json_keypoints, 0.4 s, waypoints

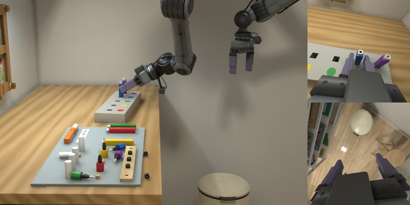R 80 -250 139, 0 0 -100, -17 -99 0, 94. L 407 118 74, 73 47 -50, 54 -84 0, 29. Base. Camera -761 1309 437, 63 -74 -25, -76 -65 0
{"right": {"points": [79.9, -250.1, 259.5, 90.0, -193.5, 139.7, 70.5, -305.8, 139.2]}, "left": {"points": [320.3, 61.8, 133.9, 420.7, 97.9, 73.9, 394.0, 139.0, 74.0]}, "base": [0.0, 0.0, 0.000]}

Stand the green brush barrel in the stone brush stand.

{"left": {"points": [318.0, 67.4, 181.7, 419.6, 97.9, 120.5, 395.1, 140.4, 120.7]}}
